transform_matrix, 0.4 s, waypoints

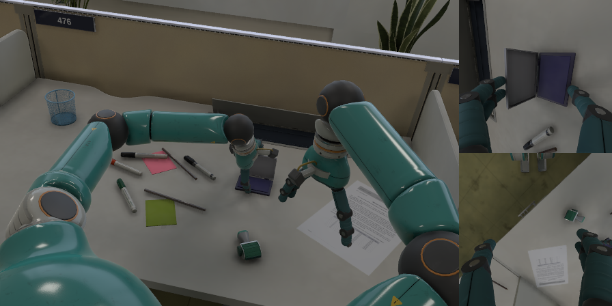R 507 -1 1001, 0 0 -100, 0 100 0, 126, tips 0 -75 146, 12 74 147, -12 74 147. L 690 361 803, 49 24 -84, -67 -52 -53, 101, tips 0 62 147, 12 -55 147, -12 -57 147. Camera -46 -375 1576, 54 61 -57, 78 -63 6
right matrix: -1.000 0.001 0.001 0.507 0.001 1.000 0.000 -0.001 -0.001 0.000 -1.000 1.001; gripper: 0.126; thumb: 0.000 -0.075 0.146; index: 0.012 0.074 0.147; middle: -0.012 0.074 0.147
left matrix: 0.562 -0.668 0.488 0.690 -0.822 -0.519 0.235 0.361 0.096 -0.533 -0.840 0.803; gripper: 0.101; thumb: 0.000 0.062 0.147; index: 0.012 -0.055 0.147; middle: -0.012 -0.057 0.147

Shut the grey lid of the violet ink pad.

right matrix: -1.000 0.001 0.001 0.507 0.001 1.000 0.000 -0.001 -0.001 0.000 -1.000 1.000
left matrix: 0.573 -0.701 0.425 0.696 -0.814 -0.548 0.194 0.364 0.097 -0.457 -0.884 0.799; gripper: 0.116; thumb: 0.000 0.067 0.146; index: 0.012 -0.066 0.147; middle: -0.012 -0.066 0.147
